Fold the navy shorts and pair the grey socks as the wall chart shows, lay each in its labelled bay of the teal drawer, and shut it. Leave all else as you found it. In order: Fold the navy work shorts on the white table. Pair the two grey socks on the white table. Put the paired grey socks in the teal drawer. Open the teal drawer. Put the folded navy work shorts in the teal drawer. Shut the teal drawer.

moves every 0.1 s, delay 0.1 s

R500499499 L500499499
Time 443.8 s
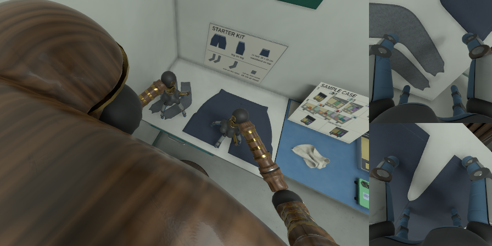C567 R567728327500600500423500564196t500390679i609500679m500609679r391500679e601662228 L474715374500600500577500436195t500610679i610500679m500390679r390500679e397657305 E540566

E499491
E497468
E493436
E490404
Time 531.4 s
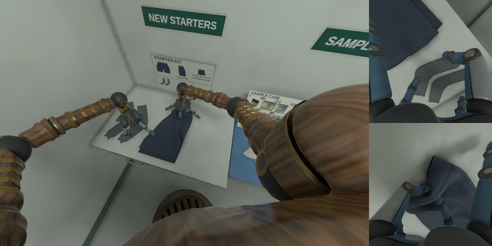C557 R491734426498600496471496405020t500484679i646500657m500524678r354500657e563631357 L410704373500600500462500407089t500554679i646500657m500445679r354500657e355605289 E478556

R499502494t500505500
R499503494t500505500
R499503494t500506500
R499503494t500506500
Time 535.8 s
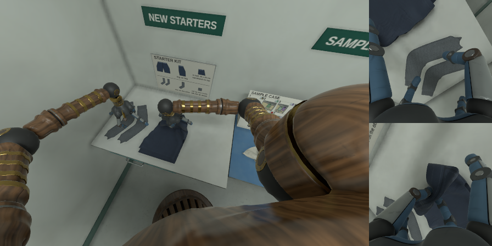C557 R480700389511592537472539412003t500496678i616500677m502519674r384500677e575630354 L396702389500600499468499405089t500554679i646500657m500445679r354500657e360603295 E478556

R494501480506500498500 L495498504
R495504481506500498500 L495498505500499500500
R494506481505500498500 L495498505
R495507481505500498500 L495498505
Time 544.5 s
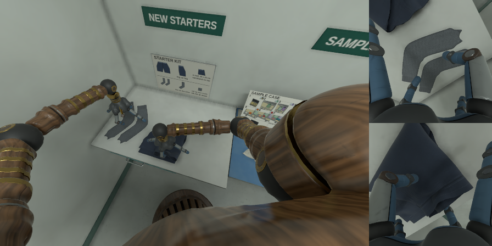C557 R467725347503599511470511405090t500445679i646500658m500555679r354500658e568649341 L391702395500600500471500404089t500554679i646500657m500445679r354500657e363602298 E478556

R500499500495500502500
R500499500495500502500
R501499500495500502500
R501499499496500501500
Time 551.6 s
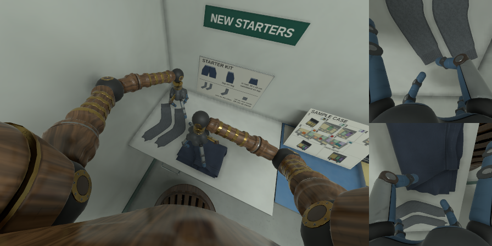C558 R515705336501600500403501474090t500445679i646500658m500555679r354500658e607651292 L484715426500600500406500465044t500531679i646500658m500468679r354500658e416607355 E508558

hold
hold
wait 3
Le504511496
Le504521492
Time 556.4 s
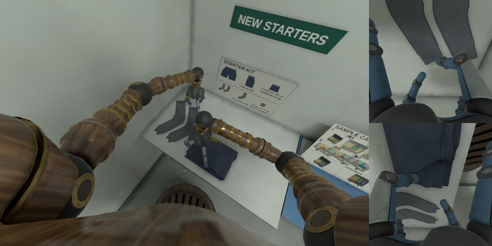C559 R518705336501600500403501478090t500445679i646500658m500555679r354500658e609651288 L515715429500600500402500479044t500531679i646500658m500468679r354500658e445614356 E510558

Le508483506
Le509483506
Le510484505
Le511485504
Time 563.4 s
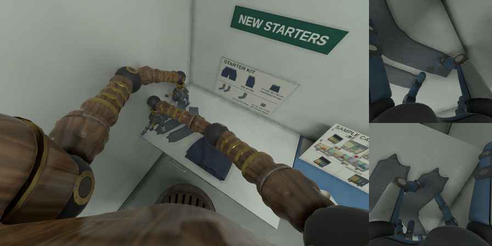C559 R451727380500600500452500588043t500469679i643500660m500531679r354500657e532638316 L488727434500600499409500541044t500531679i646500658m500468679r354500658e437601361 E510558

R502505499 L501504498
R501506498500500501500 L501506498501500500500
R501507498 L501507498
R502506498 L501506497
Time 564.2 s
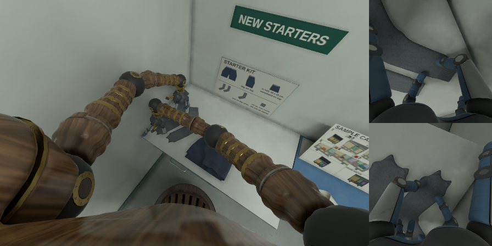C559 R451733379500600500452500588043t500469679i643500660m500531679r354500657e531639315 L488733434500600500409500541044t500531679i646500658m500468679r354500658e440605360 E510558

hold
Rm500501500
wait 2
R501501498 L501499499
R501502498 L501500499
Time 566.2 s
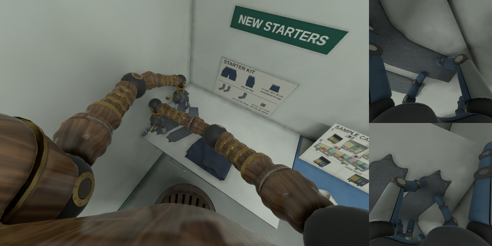C559 R451733380500600500452500588043t500468679i643500660m500530679r354500657e531639315 L488734434500600500409500541043t500531679i646500658m500468678r354500658e441606360 E510558

hold
Rt500501501i503500497m501500501 Lt500500501m499501501
Rt500505500m500495500 Lt500495500m500505500
Rt500505500 L500501498
Rt500506500m500494500 Lt500494500m500505500
Rt500505500m500495500 Lt500495500m500505500
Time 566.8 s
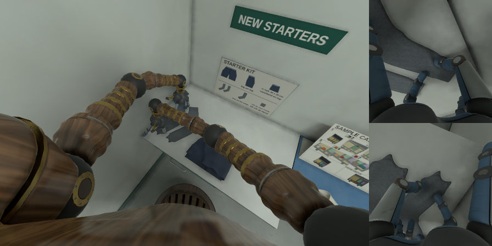C559 R451733380500600500452500588034t500473679i643500661m500526679r354500657e531639315 L488733434500600500409500541034t500527679i646500658m500473679r354500658e441606360 E510558

Rt500505500m500495500 Lt500495500m500505500
Rt500505500m500495500 Lt500495500m500505500
Rt500505500m500496500 Lt500495500m500505500
R502502498t500505500m500496500 Lt500495500m500505500
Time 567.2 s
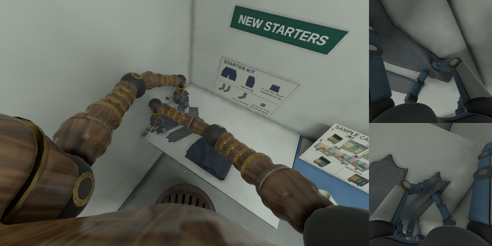C559 R451733380500600500452500588021t500479679i643500661m500520679r354500657e530639315 L488733434500600500409500541022t500520679i646500658m500478679r354500658e441606360 E510558

Rt500505500m500496500 L500502497t500495500m500505500
Rt500504500m500496500 Lt500495500m500505500
Rt500504500m500496500 L501501497t500496500m500504500
Rt500504500m500496500 Lt500496500m500504500
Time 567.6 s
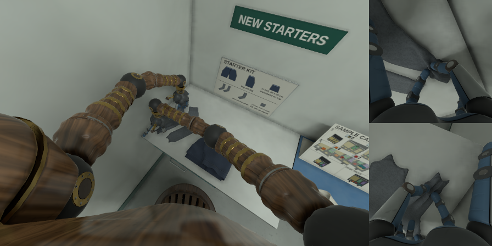C559 R452733380500600500452500588011t500485679i643500661m500516678r354500657e531639315 L488734434500600500409500541011t500514679i646500658m500484679r354500658e441606360 E510558

R501503498t500504500m500496500 Lt500496500m500504500
Rt500504501m500496501 Lt500496500m500504500
R501502498t500504501m500496501 Lt500496500m500504500
Rt500502499m501497499 L500502498t500495500m500505500
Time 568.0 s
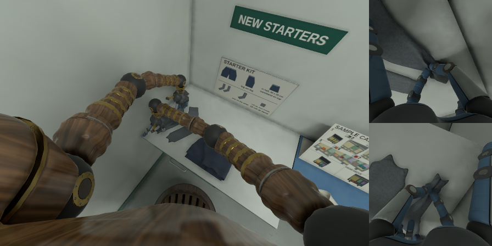C559 R451733380500600500452500588001t500490679i643500661m499511679r354500657e531639315 L488733434500600500409500541001t500509679i646500658m500488679r354500658e441606360 E510558

Rt500515491i501500499m501479487r505500504 Lt500497498m500505498
Rt500526482i497500502m501464473r507500506 L500502498t500484490i496500503m500522486r504500503
Rt500531477i494500505m501458465r508500506 Lt500473481i493500506m500537472r507500506
R501502498i493500505r508500506 Lt500468477i492500506m500543465r508500506
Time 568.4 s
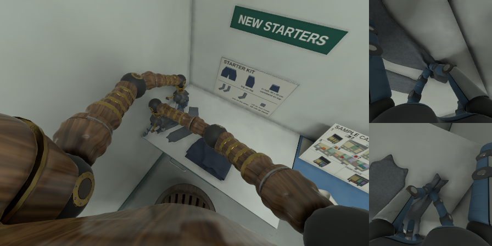C559 R451733380500600500452500588000t500491679i638500665m499510679r359500662e531639316 L488733435500600500409500541000t500509679i643500660m500489679r357500660e441606360 E510558

Ri495500504r508500506 L500501497i492500506r508500506
Ri496500503r508500505 Li492500506r508500506
Ri494500504r508500505 Li492500505r508500505
R502503498i497500502r508500505 Li492500505r508500505
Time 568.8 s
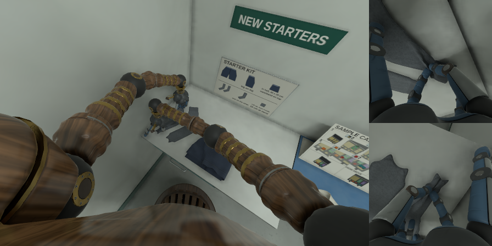C559 R451733380500600500452500588000t500491679i632500669m499510679r368500668e531639315 L488733434500600500409500541000t500508679i635500666m500490679r365500666e440606360 E510558

Rr508500505 Li492500505r508500505
Ri499500501r509500505 L500502498i492500505r508500505
R501502498r509500504 Li491500505r509500505
Ri499500500r507500503 Li493500504r507500504
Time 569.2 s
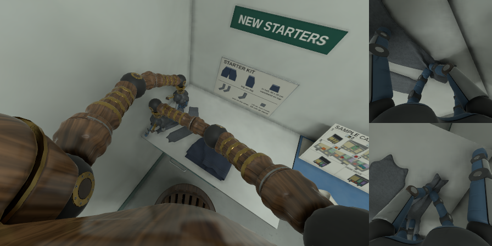C559 R451733380500600500452500588000t500491679i629500671m499510679r379500675e531639315 L488733434500600500409500541000t500508679i624500673m500490679r377500673e440606360 E510558

R501503498i501500499 Li495500502r505500502
Li496500501r503500501
Li497500501r503500501
L500501498
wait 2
L500502497
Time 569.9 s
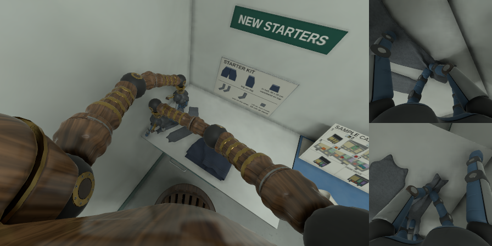C559 R451733380500600500452500588000t500491679i624500674m499510679r384500677e531639315 L488733434500600500409500541000t500508679i615500677m500490679r384500677e441606360 E510558

R501502498
hold
L500501498
R502503498
hold
L500502498
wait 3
R501501498 L500500497
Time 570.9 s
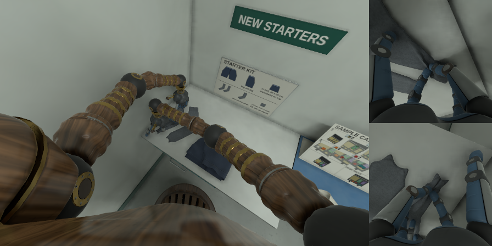C559 R451733380500600500452500588000t500491679i624500674m499510679r384500677e531639315 L488733435500600500409500541000t500508679i615500677m500490679r384500677e441607360 E510558

R501498498 L500497497
R502494498 L500493498
R502491498 L501489498
R502487497 L502486497
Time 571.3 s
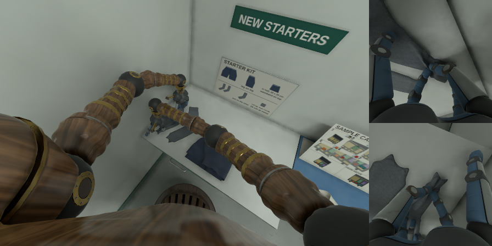C559 R452732379500600500452500588000t500491679i624500674m499510679r384500677e532640315 L488732434500600500409500541000t500508679i615500677m500490679r384500677e439605359 E510558

R502485497 L502485497
R503486497 L502485497500501500500
R503487497 L503485497
R503487497 L504486496
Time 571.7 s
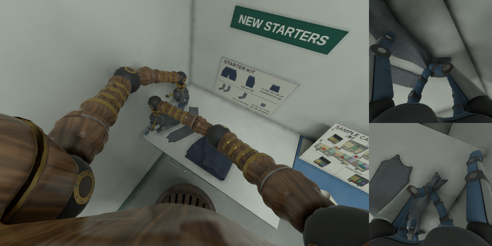C559 R452726379500600500452500588000t500491679i624500674m499510679r384500677e535640315 L489726433500600500409500542000t500508679i615500677m500490679r384500677e436601361 E510558

R503487497 L505487495
R505487496 L505486496e504492503
R506487495 L505487496
R505489495 L506489495
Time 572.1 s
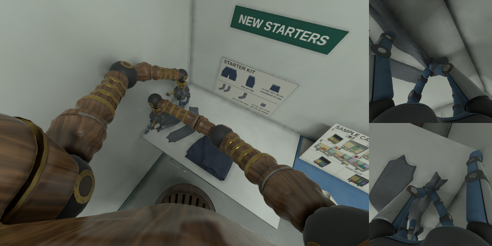C559 R454720378500600500452500588000t500491679i624500674m499510679r384500677e538641315 L491720432500600500409500542000t500508679i615500677m500490679r384500677e434595362 E510558

R504491496500501499500 L505491495
R503494497 L504493497500501500500
R503495497 L504495497
R502497498
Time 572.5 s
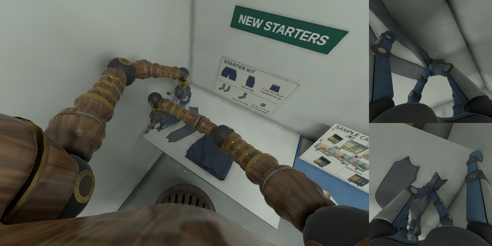C559 R455717377500600500453500588000t500491679i624500674m499510679r384500677e540641315 L493717431500600500410500543000t500508679i615500677m500490679r384500677e433592363 E510558

hold
L501498499
hold
hold
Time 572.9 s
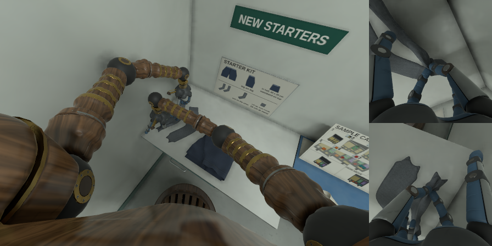C559 R455717376500600500453500588000t500491679i624500674m499510679r384500677e540642315 L493717431500600500410500543000t500508679i615500677m500490679r384500677e433592363 E510558

hold
hold
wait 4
R502497498 L501496498
R503494497 L503494497
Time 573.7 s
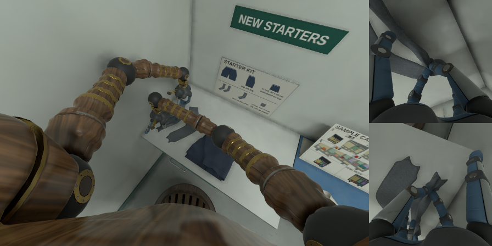C559 R455717376500600500453500588000t500491679i624500674m499510679r384500677e540642315 L493717431500600500410500543000t500508679i615500677m500490679r384500677e433592363 E510558

R505492496 L505491496
R506490495 L506489494
R508488494 L508487492
R509486493e511500501 L510487491
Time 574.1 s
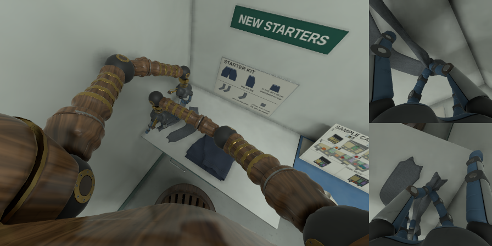C559 R457713375500600500453500588000t500491679i624500674m499510679r384500677e543642315 L495713429500600500410500543000t500508679i615500677m500490679r384500677e432589364 E510558

R510487492500501501500e512501501 L512487491
R511488492 L512488491
R512491491 L513490490499501501500
R512492491 L513491490e512496501
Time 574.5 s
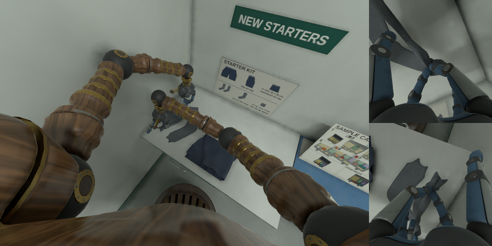C559 R462708372499600500454499589000t500491679i624500674m499510679r384500677e548644314 L500708426500600500410500543000t500508679i615500677m500490679r384500677e432585365 E510558

R513493490 L514493490500500500500
R514495489 L515494489
R516496488 L517495487
R517496488 L518495487
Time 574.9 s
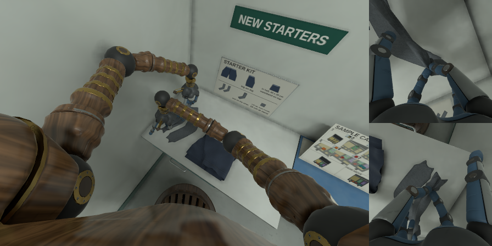C559 R467706368499600500454499589000t500491679i624500674m499510679r384500677e554648311 L506705421500600500410500543000t500508679i615500677m500490679r384500677e435582365 E510558

R518496488 L519496486
R518496488500501499500 L518497486e513500500
R518498487 L518497487e515499500
R517499487 L518497487500501500500e515501500
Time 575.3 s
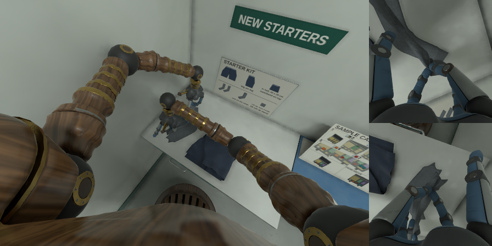C559 R475704363500600501454499589000t500491679i625500674m499510679r384500677e560652306 L514704416499600500410500543000t500508679i615500677m500490679r384500677e438581365 E510558

R517499487499500500500 L518498487e513503499
R517499487 L518499486e513505499
R518500487 L519500485e516503499
R519501486 L520501485
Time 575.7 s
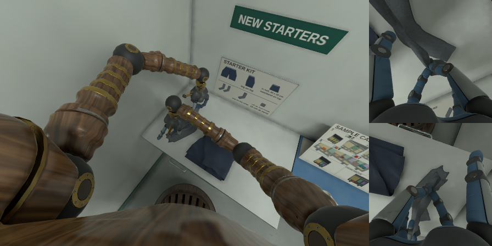C559 R482704358499600500454500589000t500491679i625500674m499510679r384500677e566657301 L522704411499600500410500544000t500508679i615500677m500490679r384500677e443580366 E510558

R519502487 L520501486
R518502487 L519502486
R515503488e511505489 L516502488
R512503491500501499500 L513502490
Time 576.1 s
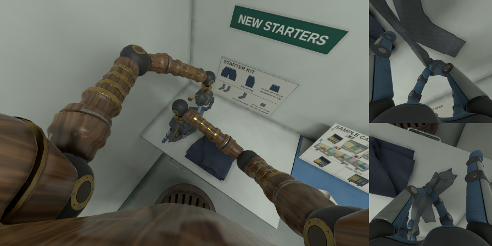C559 R489705353499600500454500589000t500491679i625500674m499510679r384500677e571661293 L529705406499600500410499544000t500508679i615500677m500490679r384500677e449581365 E510558

R508503494 L508503494
R504504496 L504504496
R500506499 L500505498
R498508501 L497507500
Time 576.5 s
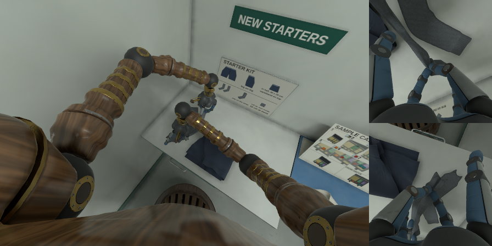C559 R493707351500600500455500589000t500491679i625500674m499510679r384500677e573663289 L533707403499600500410499544000t500508679i615500677m500490679r384500677e452583365 E510558

R496510501 L495510502500501500500
R495511502 L495511502e504510498
R495512503 L495511502e504509498
R495511503 L494511503
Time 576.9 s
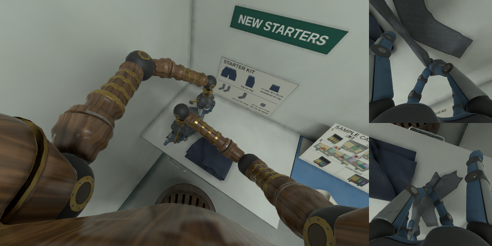C559 R492712352500600500455500589000t500491679i625500674m499510679r384500677e572663289 L531712404499600500411500545000t500508679i615500677m500490679r384500677e452586364 E510558

R494510503 L493511503
R493510503 L493510503
R493510504 L493509504
R492509504 L492509504
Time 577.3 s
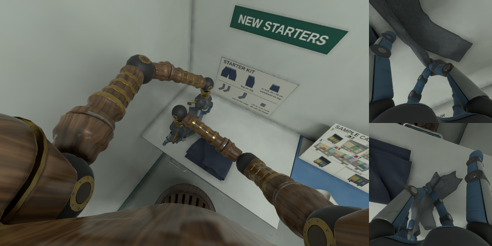C559 R489716353500600500455501589000t500491679i625500674m499510679r384500677e570663291 L529716406499600500411500545000t500508679i615500677m500490679r384500677e452589364 E510558

R492509505500501501500 L491509504
R491509505 L491509505501500500500
R491508505 L491508505
R492508504501500500500 L491508504
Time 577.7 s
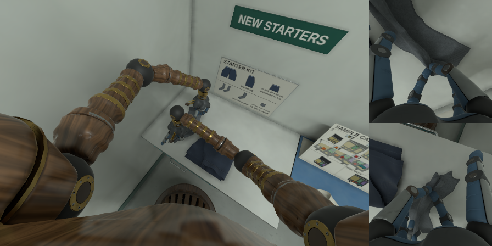C559 R485721356500600499456501590000t500491679i625500674m499510679r384500677e567662293 L525721409499600500411499545000t500508679i615500677m500490679r384500677e450593363 E510558

R492508504 L492508504e503508498
R493507504 L493507504
R494507504 L494506504
R494507503 L494507504
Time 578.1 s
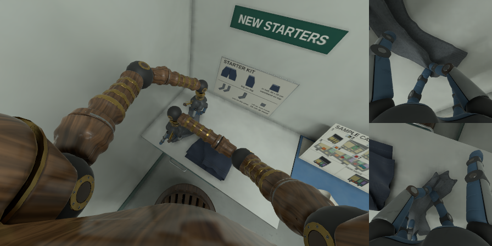C559 R482725358500600500456500590000t500491679i625500674m499510679r384500677e565661295 L522724411499600500411499545000t500508679i615500677m500490679r384500677e450595362 E510558

R494507502 L494506503500501500500
R494506503 L494506502
R495505502500501500500 L495505502
R497504501 L496504501
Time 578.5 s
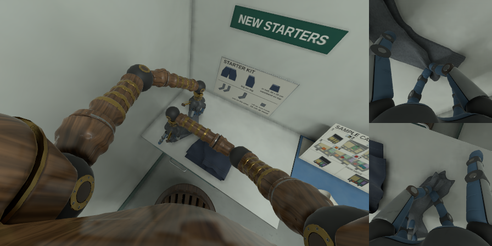C559 R479728361500600500456500590000t500491679i625500674m499510679r384500677e562659297 L518728413499600500411500546000t500508679i615500677m500490679r384500677e449598362 E510558

R498503501 L498502501
R498501501 L499501500
hold
hold
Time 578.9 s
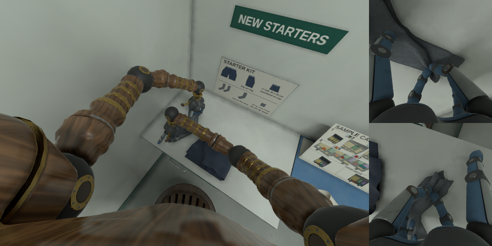C559 R477730361500600500457500590000t500491679i625500674m499510679r384500677e561659298 L518730414500600500411500546000t500508679i615500677m500490679r384500677e449600361 E510558

L500499499
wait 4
L500500499
hold
hold
hold
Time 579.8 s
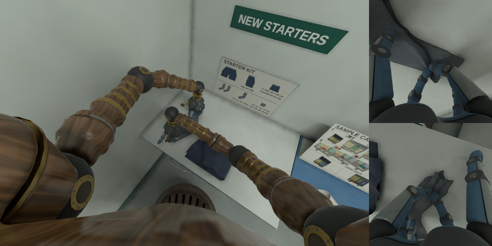C559 R478730361500600500457500590000t500491679i625500674m499510679r384500677e561659298 L517730414499600500411500546000t500508679i615500677m500490679r384500677e449600361 E510558

hold
R500500499
R499501500 L499499499
R498502500 L498499500
R497503501 L497499501
R497503501501500500500e499496505 L497499501
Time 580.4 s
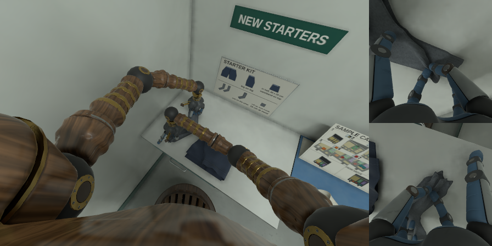C559 R477731362500600500457500590000t500491679i625500674m499510679r384500677e560659298 L517730414499600500411499546000t500508679i615500677m500490679r384500677e449600361 E510558

R497503501 L497500500
R498503501 L498500499
R499502500 L499499499
hold
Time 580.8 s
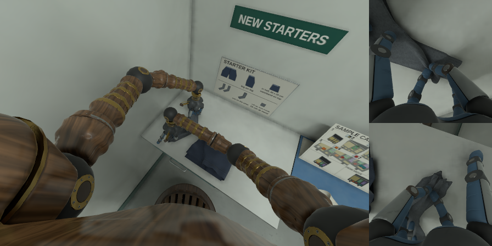C559 R476732363500600500457500590000t500491679i625500674m499510679r384500677e559658300 L516730415500600500411500546000t500508679i615500677m500490679r384500677e448600361 E510558

hold
L500499499
hold
Rt500530478m501459466
Rt500518486m501472478r492500497
Rt500494496i512500491m501501494r479500489
Rt500474502i520500485m501522500r478500487
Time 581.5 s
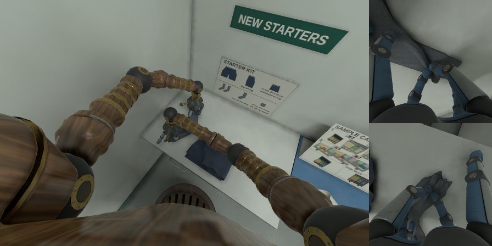C559 R476732363500600500457500590000t500491678i625500674m499510678r379500675e559658300 L515730415499600500411500546000t500508679i615500677m500490679r384500677e448600361 E510558

Rt500478501m501527502r485500489
Rt500481502i513500490r493500494
Ri508500493m500510502r495500495
Rt500497500r494500495
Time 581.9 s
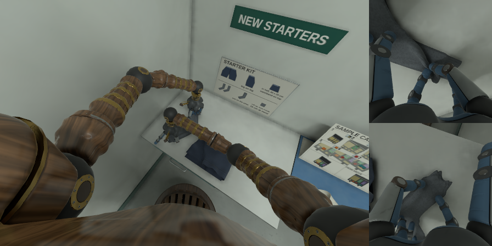C559 R475732363500600500457500590048t500466679i642500661m500534678r363500666e559658300 L515730415499600500411500546000t500508679i615500677m500490679r384500677e448600361 E510558

hold
Rt500501500r495500496
Rm499501500r495500496
Rr495500496
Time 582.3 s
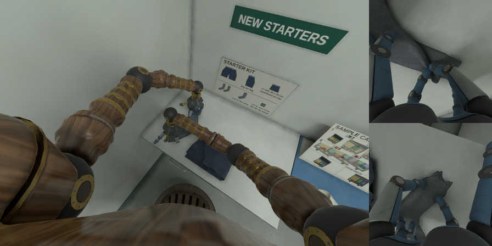C559 R475732363500600500457500590050t500465679i646500658m500535679r360500663e559658300 L515730415499600500411500546000t500508679i615500677m500490679r384500677e448600361 E510558

Rr495500495
hold
Rr496500496
Rr497500497
Rr497500497
hold
Rm500501500r497500497
Rr497500497
Rr497500497
Rr497500497
Rr497500497
